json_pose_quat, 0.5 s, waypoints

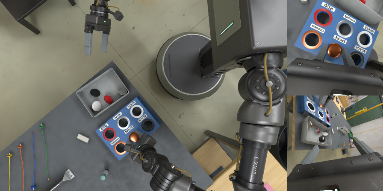R 564 70 208, 22 91 -36, 29 29 91, 110. L 454 428 60, 38 -33 -87, -65 -76 0, 46. Camera 402 293 940, 0 -5 -100, -100 7 0
{"right": {"position": [0.564, 0.070, 0.208], "rotation": [0.010, 0.184, 0.803, 0.566], "gripper": 0.110}, "left": {"position": [0.454, 0.428, 0.060], "rotation": [0.091, 0.906, -0.336, 0.241], "gripper": 0.046}}

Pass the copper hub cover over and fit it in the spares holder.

{"right": {"position": [0.565, 0.070, 0.208]}, "left": {"gripper": 0.062}}
